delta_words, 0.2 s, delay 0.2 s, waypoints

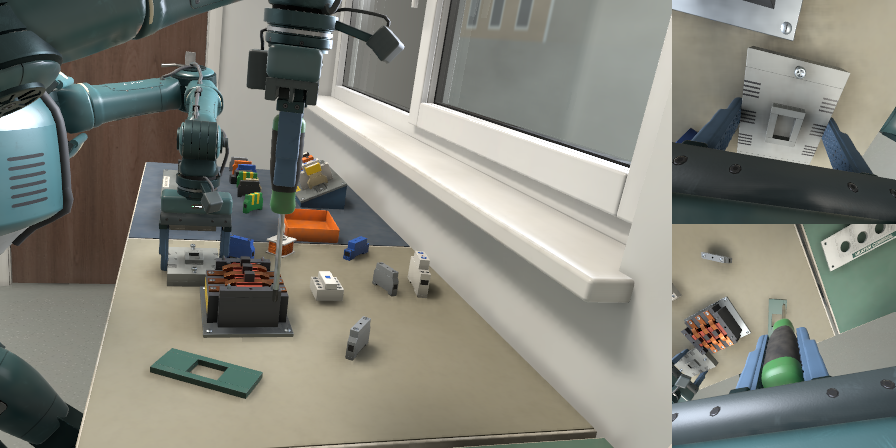R -35 131 591, 0 100 1, 2 1 -100, 29. L -195 385 936, 0 100 0, -97 0 -24, 84. Base. Camera 402, 4 29 96, 99 -12 0

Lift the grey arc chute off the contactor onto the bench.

R right 0 close 29 L down 1 ccw 1 open 12 B500500500
